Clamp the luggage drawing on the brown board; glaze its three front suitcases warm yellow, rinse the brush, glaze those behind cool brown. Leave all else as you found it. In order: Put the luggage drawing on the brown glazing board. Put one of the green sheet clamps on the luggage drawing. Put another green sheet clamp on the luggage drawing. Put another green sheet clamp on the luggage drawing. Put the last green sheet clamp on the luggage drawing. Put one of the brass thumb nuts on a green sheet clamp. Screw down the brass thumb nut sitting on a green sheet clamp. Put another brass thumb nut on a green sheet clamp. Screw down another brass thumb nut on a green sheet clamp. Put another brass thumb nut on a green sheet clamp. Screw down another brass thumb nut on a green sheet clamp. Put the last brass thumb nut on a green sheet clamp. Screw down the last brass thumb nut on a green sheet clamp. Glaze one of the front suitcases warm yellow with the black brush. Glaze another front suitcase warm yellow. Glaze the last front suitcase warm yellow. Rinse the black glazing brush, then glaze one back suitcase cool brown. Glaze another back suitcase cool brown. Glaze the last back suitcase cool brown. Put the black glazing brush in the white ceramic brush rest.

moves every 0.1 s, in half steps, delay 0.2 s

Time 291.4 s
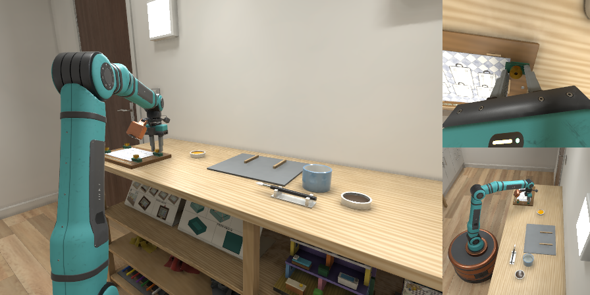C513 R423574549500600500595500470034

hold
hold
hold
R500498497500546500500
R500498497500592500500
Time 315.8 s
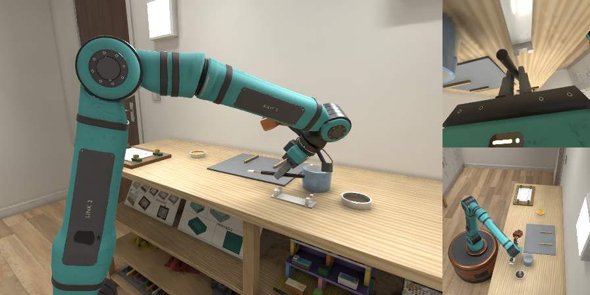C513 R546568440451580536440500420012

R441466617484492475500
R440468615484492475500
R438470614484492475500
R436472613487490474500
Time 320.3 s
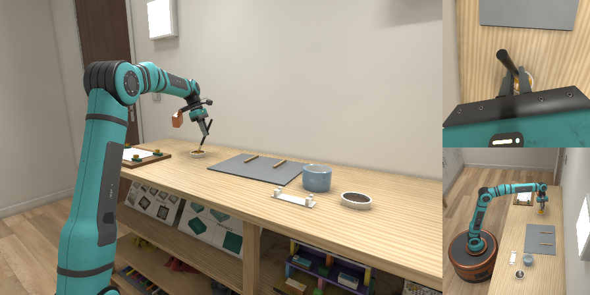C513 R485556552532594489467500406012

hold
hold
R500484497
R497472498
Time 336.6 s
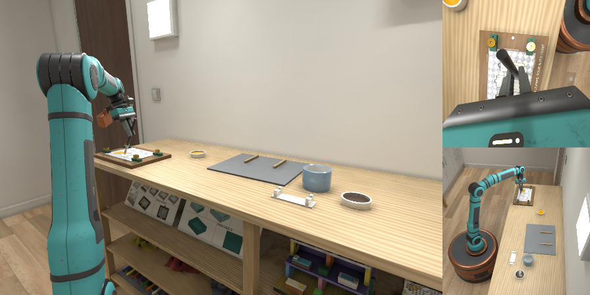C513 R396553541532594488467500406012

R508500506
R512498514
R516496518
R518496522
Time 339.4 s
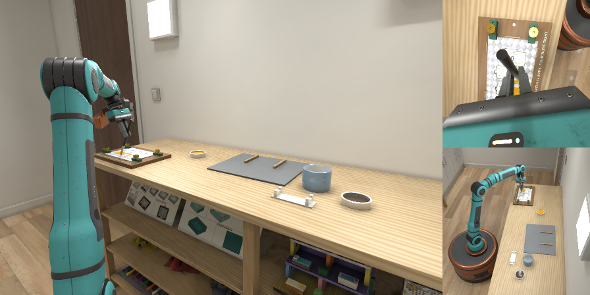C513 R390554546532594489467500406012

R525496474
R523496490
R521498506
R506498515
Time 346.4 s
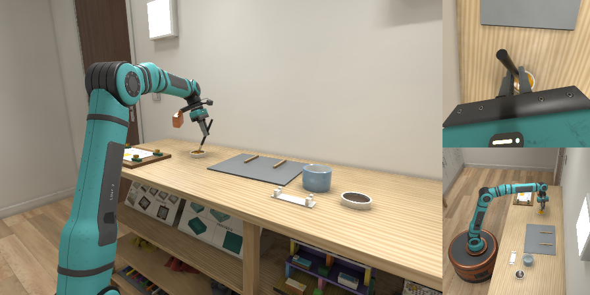C513 R485556552532594488467500406012

R482458494
R461450487
R428450479
R401452470
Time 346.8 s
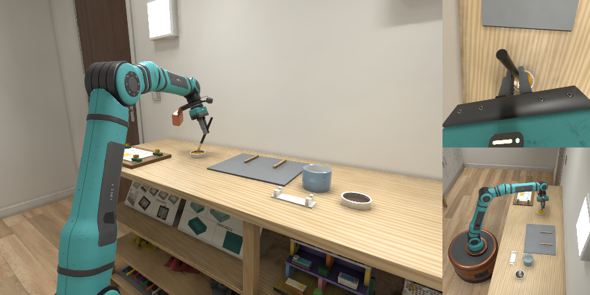C513 R484552552532594489467500406012

R379462466
R372470462
R375478465
R386486466
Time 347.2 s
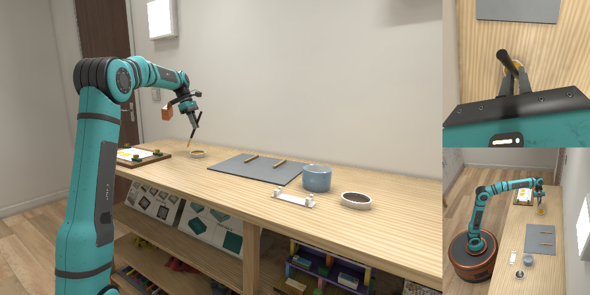C513 R467545548533594489467500406012

R413492475
R436494480
R445496482
R438496482
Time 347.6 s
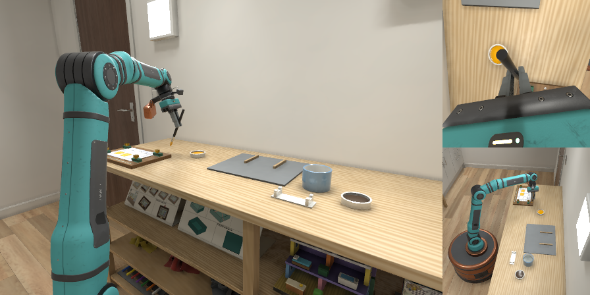C513 R449543543533594489467500406012

R416498477
R394500470
R378508465
R369516463
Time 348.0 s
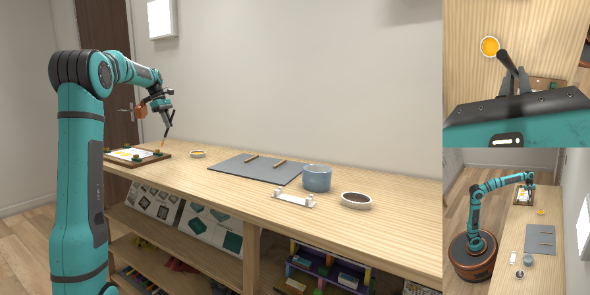C513 R438543540532594488467500406012

R376528466
R391534470
R422534476
R451528484
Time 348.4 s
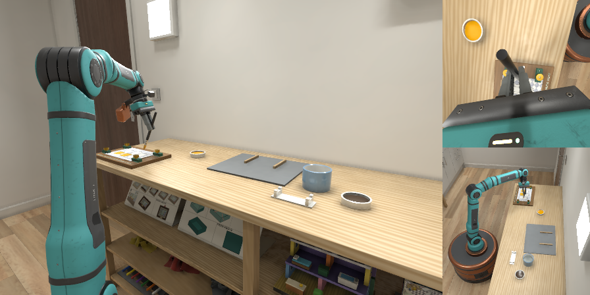C513 R417546535533594489467500406012

R477518490
hold
hold
hold
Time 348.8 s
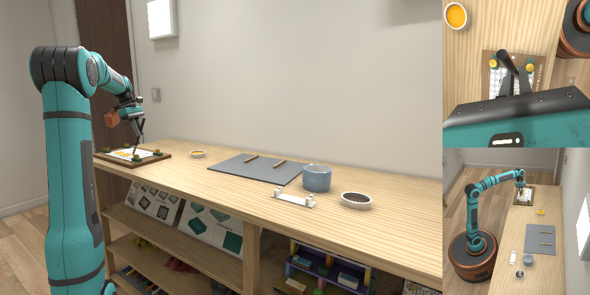C513 R409551533532594488467500406012

hold
R500504500
R500510500
R500514500
R500510500
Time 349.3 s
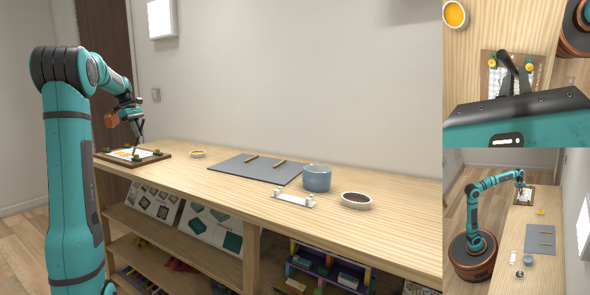C513 R409552533532594488467500406012

R505504504
R510500510
R516498518
R520498523
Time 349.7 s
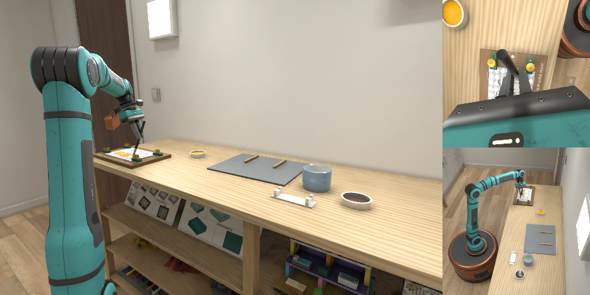C513 R409554534532594488467500406012

R521496525
R518496522
R508498516
R494498511
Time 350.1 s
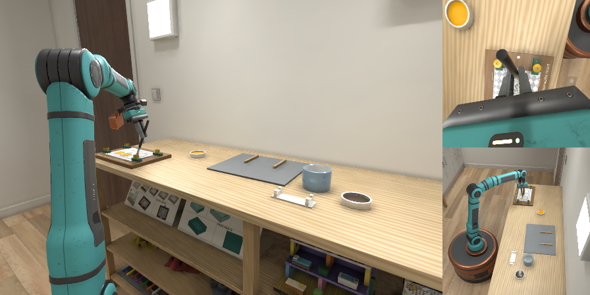C513 R413554538532594488467500406012

R481496511
R476496514
R474496517
R472498519
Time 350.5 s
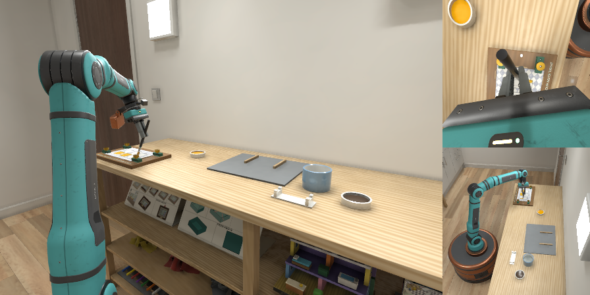C513 R411554540532594489467500406012

R475498519
R479498514
R484496500
R486496486
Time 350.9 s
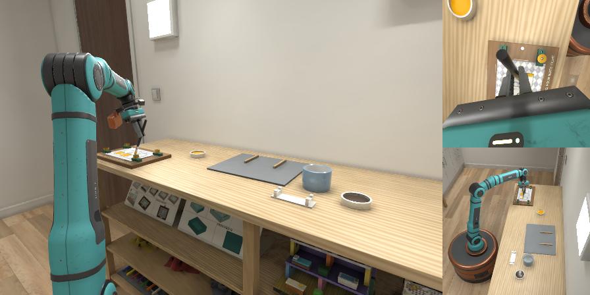C513 R407554544532594488467500406012

R483496474
R478496470
R475496470
R480498474
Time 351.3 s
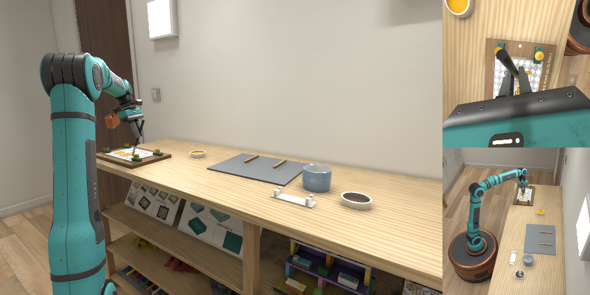C513 R404554541532594489467500406012

R495498478
R510498480
R522496479
R527496475
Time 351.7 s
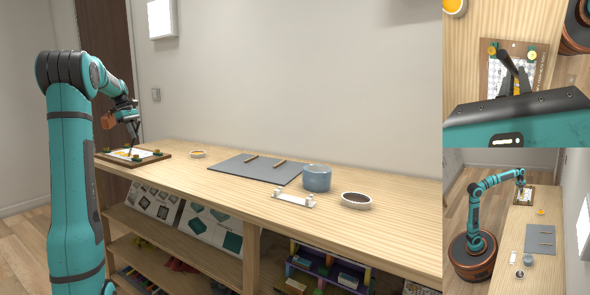C513 R402554538532594489467500406012

R528496474
R524498476
R520498490
R516498505
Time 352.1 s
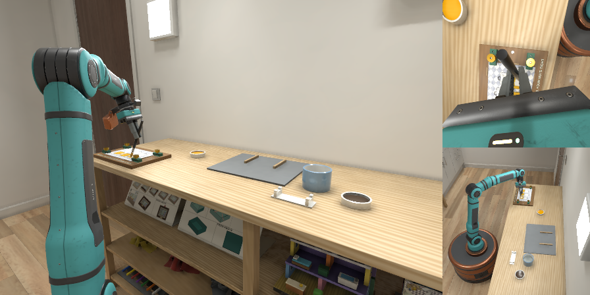C513 R407554534532594488467500406012

R504496514
R492496514
R482496514
R476498514
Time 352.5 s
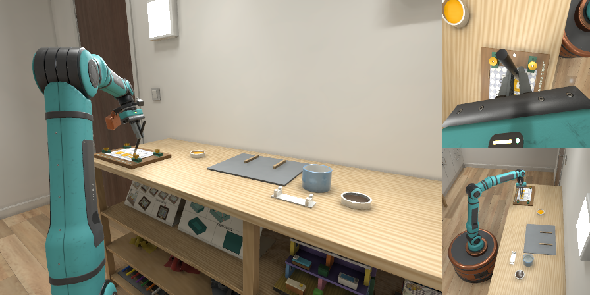C513 R408554536532594488467500406012

R475498516
R476498514
R489496514
R503496515
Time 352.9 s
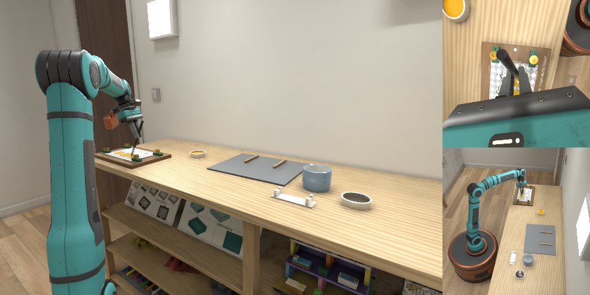C513 R405554538532594488467500406012

R513498506
R518498494
R520496480
R523496477
